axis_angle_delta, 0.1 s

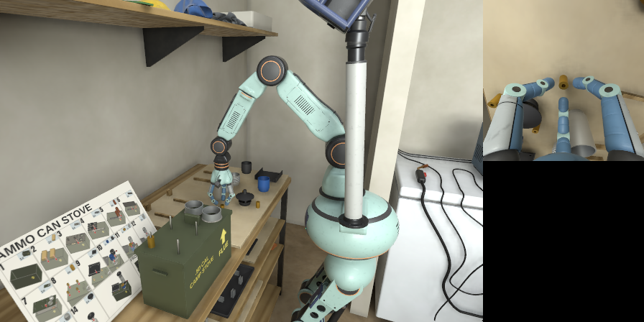R 443 58 63, 1 0 -100, 97 -26 1, 34, tips 0 -25 146, 22 13 146, -22 13 147. Base. Camera -66 1107 659, 35 -87 -34, -93 -37 0

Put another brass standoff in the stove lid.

position: 0.2 -0.2 -1.7; gripper: 3.4; thumb: 0.0 0.0 0.0; index: 0.0 0.0 0.0; middle: 0.0 0.0 0.0
base: 0.0 0.0 0.0
